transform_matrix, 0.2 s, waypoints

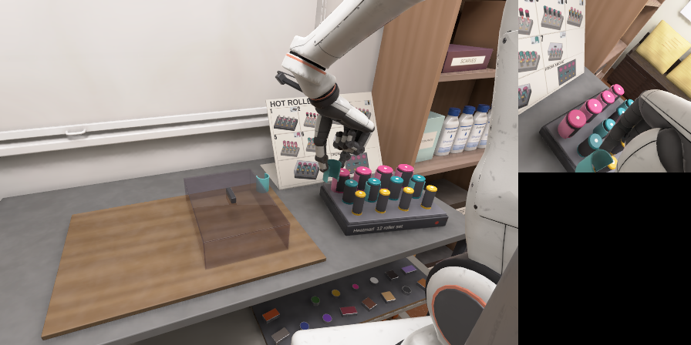R 569 -8 186, -1 2 -100, 36 -93 -2, 20, tips 21 38 176, 21 95 178, 10 64 89, -15 61 79, -31 59 72. Base. Camera -115 283 540, 87 -12 -47, -13 -99 2
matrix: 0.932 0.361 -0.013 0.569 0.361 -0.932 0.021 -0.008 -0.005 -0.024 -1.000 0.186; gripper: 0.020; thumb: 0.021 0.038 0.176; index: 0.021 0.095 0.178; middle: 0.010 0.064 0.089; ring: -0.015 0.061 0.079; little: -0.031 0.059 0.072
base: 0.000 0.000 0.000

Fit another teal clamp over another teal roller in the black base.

matrix: 0.944 0.329 -0.003 0.588 0.329 -0.944 0.005 -0.059 -0.001 -0.005 -1.000 0.182; gripper: 0.005; thumb: 0.023 0.050 0.173; index: 0.023 0.083 0.175; little: -0.030 0.059 0.072
